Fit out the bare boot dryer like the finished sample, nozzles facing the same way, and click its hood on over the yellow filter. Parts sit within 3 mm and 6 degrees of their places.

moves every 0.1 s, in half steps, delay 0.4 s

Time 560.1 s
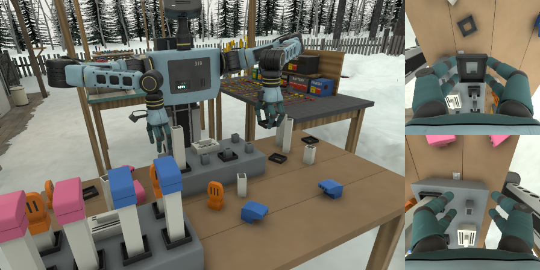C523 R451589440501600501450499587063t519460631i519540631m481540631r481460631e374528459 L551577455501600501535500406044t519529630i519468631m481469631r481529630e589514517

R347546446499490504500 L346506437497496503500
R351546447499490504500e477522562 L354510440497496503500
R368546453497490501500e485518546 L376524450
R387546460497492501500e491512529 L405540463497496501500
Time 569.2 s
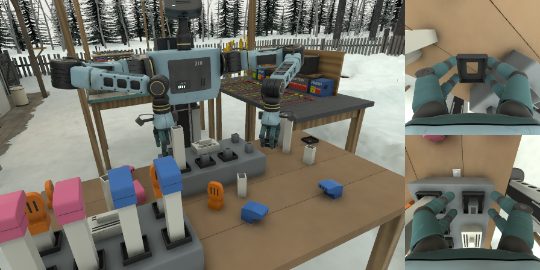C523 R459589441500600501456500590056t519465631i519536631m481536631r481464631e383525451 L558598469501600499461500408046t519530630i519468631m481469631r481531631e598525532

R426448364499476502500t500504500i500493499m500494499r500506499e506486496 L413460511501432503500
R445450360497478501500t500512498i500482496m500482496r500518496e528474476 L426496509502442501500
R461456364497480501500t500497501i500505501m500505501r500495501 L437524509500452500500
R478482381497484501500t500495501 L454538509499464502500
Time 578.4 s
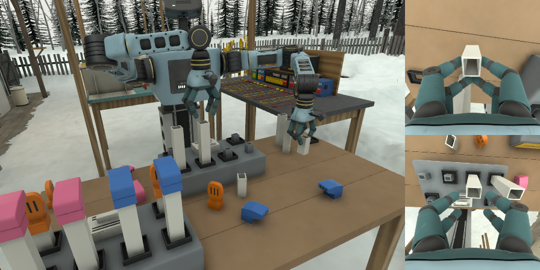C523 R498554433499600500414499449045t519469631i519530631m481530631r481470631e423509441 L587596466501600499408501460021t519517630i519480631m481495626r481505626e601527540

R556608452499428497500 L379428521502598501500
R549628459499438497500 L379428521502598501500t500482492i500529486m500514492r500486492
R541638464499444497500 L379428521502598501500t500482493i500529487m500514493
R538638467499448497500 L382432520502596501500t500483493i500528487m500513493r500487493
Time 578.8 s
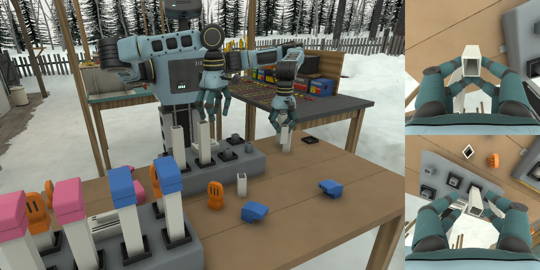C523 R508560424499600500445500417045t519469631i519530631m481530631r481470631e434513440 L568585469501600499401501513021t519517630i519480631m481495626r481505626e600523539

R534628470499454497500 L391450517502588501500
R531612475498460499500 L405474516502576501500
R524586481496470499500 L422508514501562503500i500527488m500512494r500488494
R516562487496478499500 L438534511501548503500e483504460
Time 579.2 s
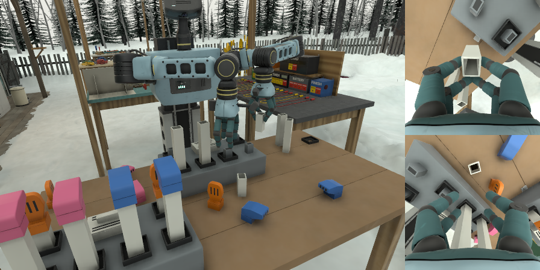C523 R516581418499600501476501403045t519469631i519530631m481530631r481470631e443525439 L549573472501600499423502564021t519517630i519480631m481494627r481505626e597517532

R508536495499486497500 L459546508501532503500t500484494e493510474
R503518499 L476546506499518502500
L488530504i500526489m500511494r500489494
R499502502498500499500 L495516502t500485494i500525489
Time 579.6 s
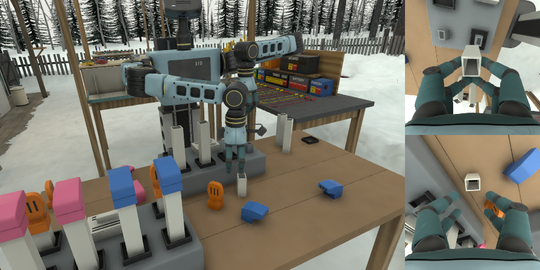C523 R521597414499600501495501400045t519469631i519530631m481530631r481470631e450533441 L535572474501600499453501588021t519517630i519480631m481494627r481505627e593515524

Li500525490m500510495r500490495
Lt500485495i500524490
R497498501
Lt500486495m500509495r500491495
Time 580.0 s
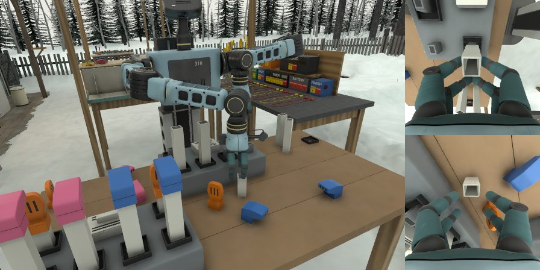C523 R522599413500600500499500400045t519469631i519530631m481530631r481470631e451534441 L532578475500600499460501592021t519517630i519480631m481494627r481505627e592517522

L499502502i500523491m500508496r500492496
R496502499 L497510501498500499500t500488496i500521492m500507497r500493497
R496504499500502500500 L497518501i500520492m500506497r500494497
R498510499 L497522501t500489496i500519493m500505498r500495498
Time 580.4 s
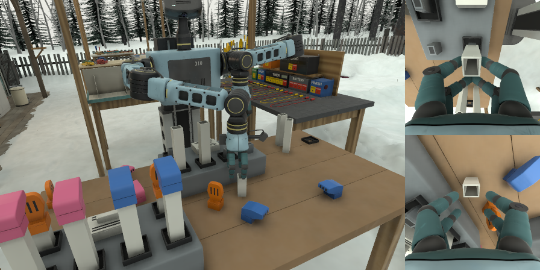C523 R522599413500600500498500400045t519469631i519530631m481530631r481470631e451534441 L532578475500600499460501592021t519517631i519480631m481494627r481506627e593517522

R497520501 L499526502m500504498r500496498
R497536501 L499530502t500490496i500518493
R497544501 L499534502t500490497i500517494m500504498
R497542501 L497534501r500496498
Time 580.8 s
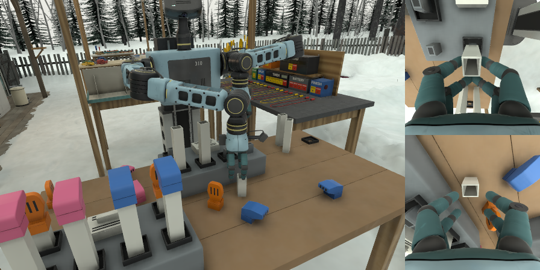C523 R522600413500600500498500400045t519469631i519530631m481530631r481470631e451535441 L532581474500600498460501592021t519517631i519480631m481494627r481506627e593518521

R497534501t500511500i500489500m500489500r500511500 L497530501t500495498i500509497m500502499r500498499
R499524502t500505499i500491498m500492499r500509498 L497522501t500499500i500499500m500501500r500499500
R497516501t500503500i500496500m500496500r500504500 L497512501t500502500i500498500m500498500r500502500
Rt500505500i500495500m500495500r500504500 Lt500504500i500496500m500496500r500504500
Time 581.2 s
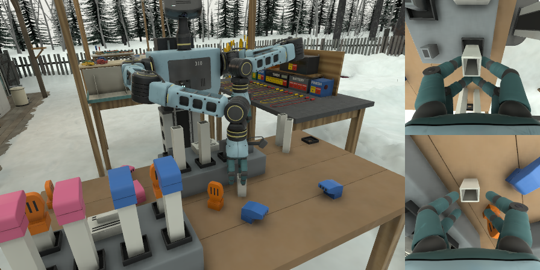C523 R522606413500600500497500400045t519469631i519530631m481530631r481470631e452538442 L532586475500600498460501592022t519518631i519480631m481494627r481506627e593520521

Rt500509498i500488497m500488497r500512497 Lt500509500i500492500m500487502r500514502
Rt500516495i500476491m500477491r500524491 Lt500508500i500492500m500485503r500515503
Rt500520491i500468484m500472486r500529485 L499488502t500504500i500497500m500486503r500514503
Rt500519492m500479489r500521489 L499466502i500501500m500491502r500509502
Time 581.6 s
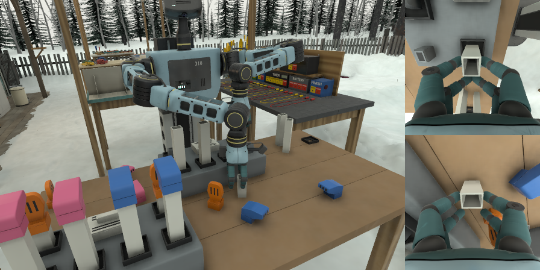C523 R522610413500600500498500400032t519475631i519523631m481523631r481477631e452540442 L532589475500600498460501592027t519520631i519477631m481492628r481508628e593522520

R499486502t500521492i500466484m500485493r500514493 L501438503500498500500m500494501r500506501
R499464504m500486493 L503412503500494500500e498462516
R498434506 L516408510501482498500t500511500i500489500m500486500r500514500
R496404511500502500500 L532422516501466498500t500513500i500487500m500485500r500515500
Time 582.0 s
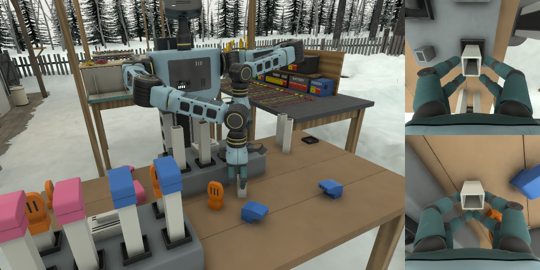C523 R522610413500600500498500400027t519479630i519522631m481506625r481495625e452540442 L532588475500600498460502592039t519527631i519472631m481477631r481523631e593521521

R493382525500508500500e479438492 L557450525501442498500m500488500
R490368550500516500500t500520493i500468485m500487493e473426492 L581478534500418500500
R485362569500522500500 L600496541500400500500t500502500
R481358580502526501500 L609506546502390501500r500501500
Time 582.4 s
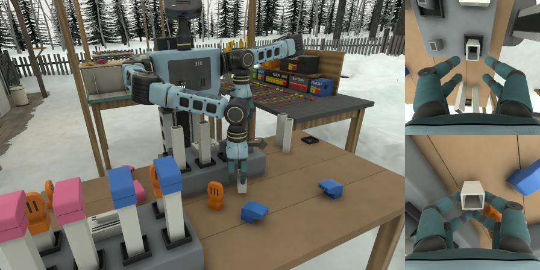C523 R522602413500600500497500400027t519479630i519522631m481506626r481495626e451535441 L535574475500600498452502588052t519535631i519466631m481466631r481534631e594515525

R473362584502530501500m500488493r500512493 L611510547503386499500m500499500
R466374588502536501500t500519493i500469486m500489494r500511494 L611512545503386499500
R453396593502542501500t500518494i500470487 L611510545501386498500
R439422603502550501500i500471487m500490495r500510495 L613510546501386498500
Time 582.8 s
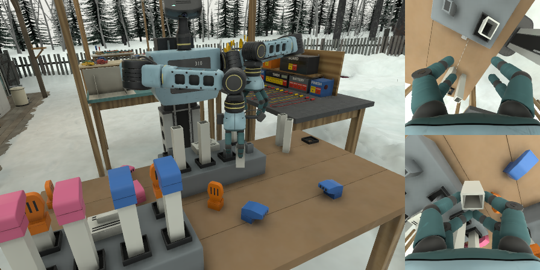C523 R520579422501600499487499401027t519479630i519522631m481506626r481495626e445523440 L550571481500600498415501553063t519540631i519460631m481461631r481540631e599518541

R417456604502558501500 L611510545501384498500
R391492598502568501500e404476499 L611510545501384498500
R370520580502572501500t500517494i500472488m500491495r500509495 L611510545503386499500
R355540557504572501500t500517495m500491496 L611512545503386499500
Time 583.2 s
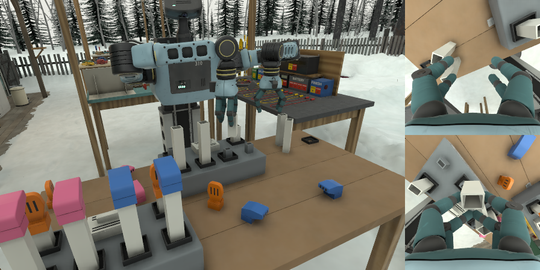C523 R514561437501600499465500406027t519479630i519522631m481506626r481495626e437513440 L569573489500600499400500491063t519540631i519460631m481460631r481540631e601525558

R350548532504568501500i500473489m500492496r500508496 L611518545503388497500
R347552510504564501500t500516495 L609532545501388496500
R359552495503556503500i500474490m500493497r500507497 L602554542501396496500
R381556488503544503500t500514496i500476491m500495498r500505498 L592582538501406498500
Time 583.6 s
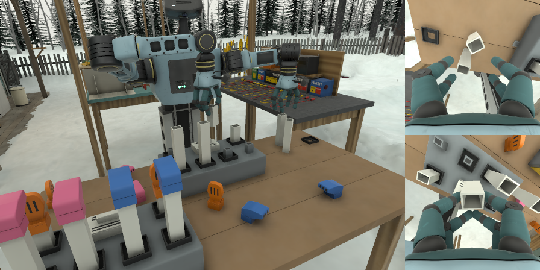C523 R495562451501600498432500426027t519478630i519522631m481506626r481495626e418511441 L587575496500600500427500432063t519540631i519460631m481460631r481540631e599531570

R411554486503532503500t500513496i500478492m500496498r500504498 L582606532501418498500
R444554490t500512497i500480493m500498499r500502499e454526521 L576620530501426498500e493518514
R470542493499510502500t500511497i500481494m500499500r500501500 L567618527501434496500
Rt500510497i500482494 L559606524500442496500
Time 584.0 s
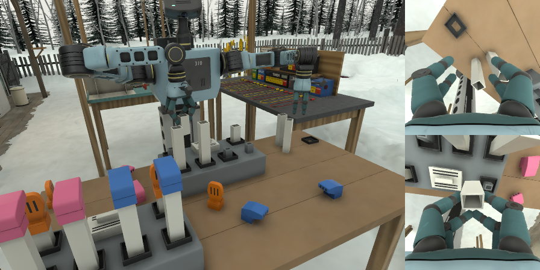C523 R472570452501600499412501452028t519478631i519522631m481506626r481494626e395517445 L605583502499600501479501402063t519540631i519460631m481460631r481540631e597535578

Ri500483494m500501500r500499500 L547588522500454496500
Rt500509498i500484495m500501500r500499500 L534566517499464497500
Ri500485495m500502500r500498500 L521544512499476497500
R497500501m500501500r500499500 L511522506
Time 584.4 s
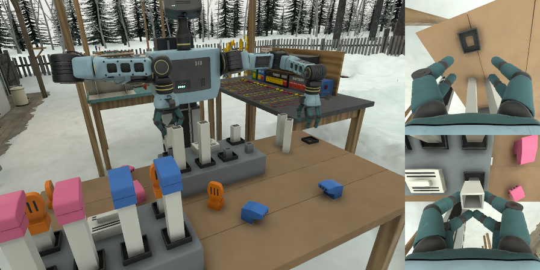C523 R465578450500600500408500460028t519478631i519522631m481507627r481493627e388521448 L616602507499600501518501402063t519540631i519460631m481460631r481540631e596537579

Ri500484495
Rt500510497i500483495m500499500r500501500
Ri500482494m500498500r500502500
Rt500511497
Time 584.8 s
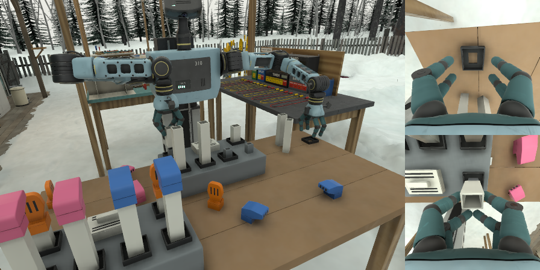C523 R465578450500600499408500460028t519478631i519522631m481509627r481492627e388521448 L621611509500600501535501406063t519540631i519460631m481460631r481540631e596537579

R497500501t500510497i500484495m500499500r500501500 L497502501
R496508500503500499500t500509497i500485495m500501500r500499500 L499518502
R492516497t500507498i500487496m500503501r500497501 L500534500
R494522498i500488496m500504501r500496501 L500542500
R496524499t500508498i500487496m500502501r500498501 L500538500t500495500i500505500m500505500r500495500
R497528501t500511497i500483494m500497499r500503499 L499528502
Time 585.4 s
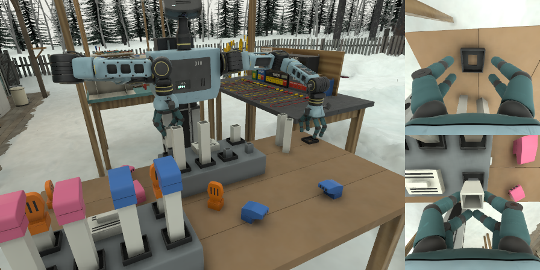C523 R465578450500600500408500460028t519478631i519522631m481508627r481493627e388521448 L621611509500600501535500406063t519540631i519460631m481460631r481540631e596537578

R497532501t500513496i500478492m500492497r500508497 L499518502t500495500i500505500m500505500r500495500
R497534503m500492496r500508496 L497510501t500495500i500505500m500505500r500495500
R497532501t500510497i500484494m500496498r500504498 Lt500495500i500505500m500505500r500495500
R497526501t500503499i500495498m500501500r500499500 Lt500495500i500505500m500505500r500495500
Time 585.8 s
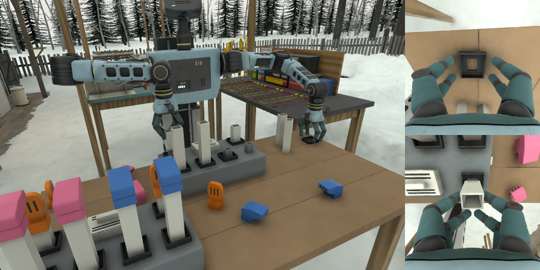C523 R464582450500600501408501460028t519478631i519522631m481511628r481490628e388523448 L622618509500600501535501406060t519538631i519462631m481462631r481538631e597537576

R497518501t500499500i500501500m500503501r500497501 Lt500501500i500501500m500501500r500495500
Rt500497500i500503500m500505501r500495501 Lt500496499i500507499m500507499r500493499
Rt500495500i500505500m500507501r500493501 L497496501t500487497i500520495m500520495r500481495
Rt500491500i500509500m500516503r500483503 L497478501t500478494i500532490m500532490r500470490
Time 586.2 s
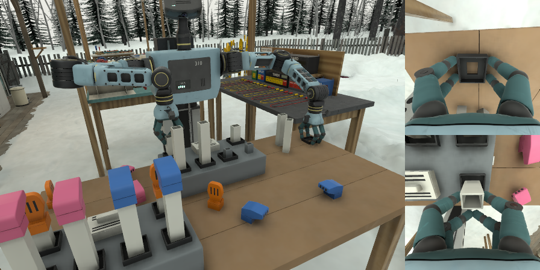C523 R464587450500600501408501460028t519478631i519522631m481507626r481494626e388525448 L622620509500600501535500406050t519532631i519467631m481467631r481533631e597537576

R497498501t500494500i500506500m500516503r500483503 L492452497t500477493i500534488m500534488r500467488
R497480501t500498500i500503500m500514503r500486503 L479420488t500478494r500468489
R497456501r500492502 L462396475t500479494
R492430497m500505501r500495501 L447378465
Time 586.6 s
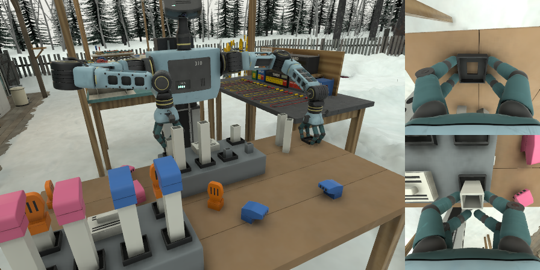C523 R464589450500600501408501460036t519474631i519526631m481512628r481488628e388525448 L622620509500600501535500406047t519531631i519468631m481468631r481531631e597537576

R485416494t500505500i500495500m500496500r500504500 L438368460
R467422486 L435362457
R446438478t500505500i500495500m500495500 L432364454
R417468465t500505500i500495500m500496500r500504500 L420384445502498501500
